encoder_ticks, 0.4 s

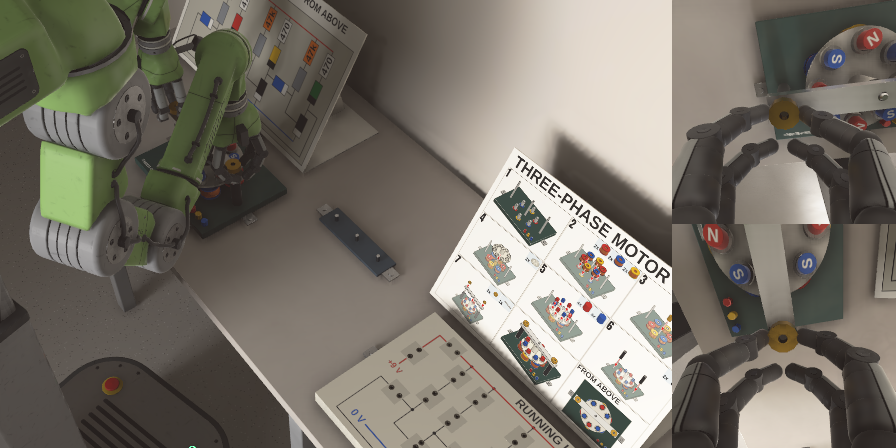R joints -17 -24 52 90 105 165 144, 395 -99 898, 0 0 -100, 93 -38 0, 22, tips 18 -19 147, 18 19 146, -18 8 143, -18 -10 143. L joints -13 -35 85 55 131 133 -149, 432 115 897, 0 0 -100, -39 -92 0, 23, tips 18 19 146, 18 -20 146, -18 -13 144, -18 12 144. Torso joints 735. Base. Camera -352 -910 2005, 52 41 -75, 62 -78 0
1850,1777,2640,3075,3238,3926,3690,22,18,-19,147,18,19,146,-18,8,143,-18,-10,143,1897,1653,3018,2671,3538,3563,358,23,18,19,146,18,-20,146,-18,-13,144,-18,12,144,735,0,0,2048

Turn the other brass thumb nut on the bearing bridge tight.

1846,1767,2649,3075,3239,3925,3804,7,18,-14,145,17,13,144,-18,13,145,-18,-14,145,1902,1648,3034,2652,3544,3555,248,7,19,6,142,18,-2,139,-18,-1,140,-18,0,140,735,0,0,2048
